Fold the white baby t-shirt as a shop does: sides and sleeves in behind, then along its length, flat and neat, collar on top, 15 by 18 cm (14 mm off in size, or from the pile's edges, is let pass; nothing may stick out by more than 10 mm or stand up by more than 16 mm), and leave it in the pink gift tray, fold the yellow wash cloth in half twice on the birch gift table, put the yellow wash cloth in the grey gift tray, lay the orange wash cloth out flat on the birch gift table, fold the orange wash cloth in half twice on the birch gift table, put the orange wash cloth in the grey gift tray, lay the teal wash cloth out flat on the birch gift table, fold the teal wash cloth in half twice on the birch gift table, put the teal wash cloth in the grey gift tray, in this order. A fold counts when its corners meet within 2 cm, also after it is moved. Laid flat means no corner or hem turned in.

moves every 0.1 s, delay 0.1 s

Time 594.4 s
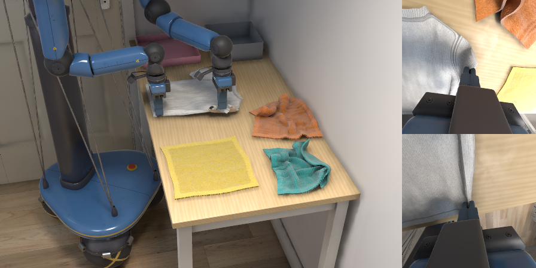C537 R463770645502599489520489403004e383713639 L520763644503599489519489402003e462699706

R499496505494500498500 L496487517495500499500
R499496505494500499500 L496488520494500499500
R499496505493500499500 L496490521494500499500
R499497506493500499500 L496493522494500499500
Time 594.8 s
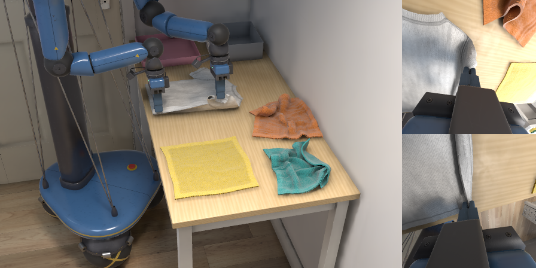C537 R463768647505597478519477404004e383713639 L519757653504598480519479404004e454706718

R499498506493500498500 L495495522494500499500
R499498505493500498500 L495498522494500499500
R498498505493500499500 L495500522494500499500
R498499506493500499500 L496503522493500499500
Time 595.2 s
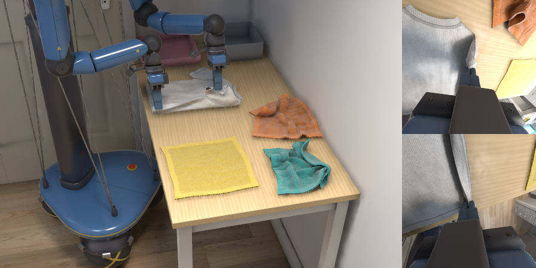C537 R462768650507595469519468407004e384713639 L517755662506596472519471406004e449709724

R499500506493500499500 L496506521493500499500
R500501505494500499500 L496509520494500498500
R499501505494500498500 L496510518495500498500
R498502504494500498500 L497512516495500499500
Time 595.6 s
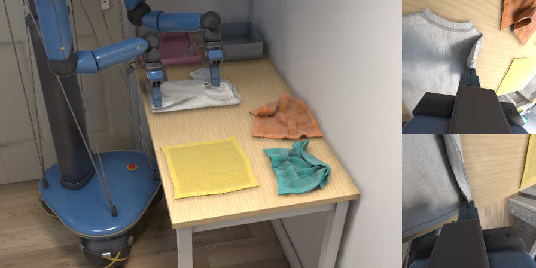C537 R462768652509590458518457411004e386713639 L515758672508592461518461410004e440712734

R499502504494500499500 L497513514495500499500
R500502503494500499500 L497513512495500499500
R500502502495500499500 L498513510495500499500
R499503502496500499500 L499513508495500499500
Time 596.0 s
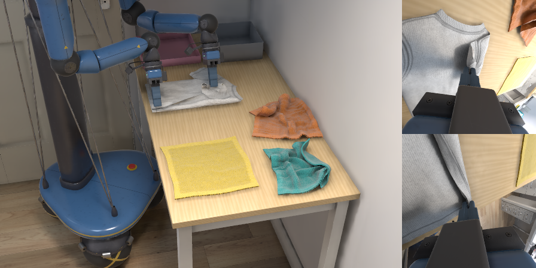C537 R462768654510586451517450415004e388713640 L514763677509589455517454413004e436713737

R499502502496500499500 L498513507496500499500
R499502501496500500500 L498511505497499499500
R500502500496500500500 L499509504497499499500
L500505502
